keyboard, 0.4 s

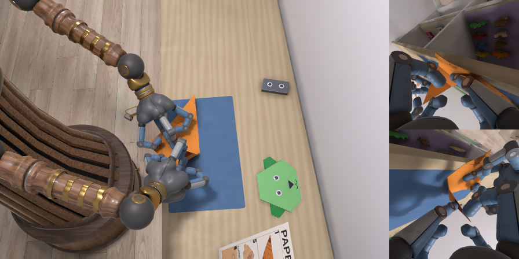R -94 1011 438, 32 62 72, 25 -79 57, 15, tips 0 0 179, 34 0 132, 0 34 132, -34 0 132. L -132 1064 516, 42 62 -67, -33 79 52, 13, tips 0 -1 178, 34 0 132, 0 -34 132, -34 0 132. Base. Camera 1077, -5 88 47, 100 6 0

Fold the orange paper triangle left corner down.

R> a20 f29 w7 L> z4 thumb 0 1 1
